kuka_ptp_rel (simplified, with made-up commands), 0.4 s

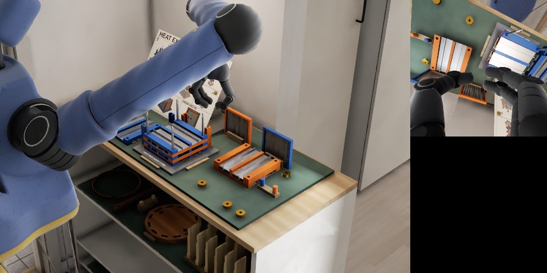R joints 133 36 -122 115 -72 29 56, 678 -191 228, 0 1 -100, -32 95 1, 19, tips 0 -22 159, 15 19 160, -15 20 161. Torso joints 609. Camera -580 -1558 1247, 57 64 -52, 75 -67 0

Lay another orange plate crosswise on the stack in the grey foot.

PTP_REL {A1 -3.24, A2 4.09, A3 -4.04, A4 -3.21, A5 0.12, A6 -4.62, A7 4.95}
GRIP(18.8)
SET_torso({t1 -1.4})
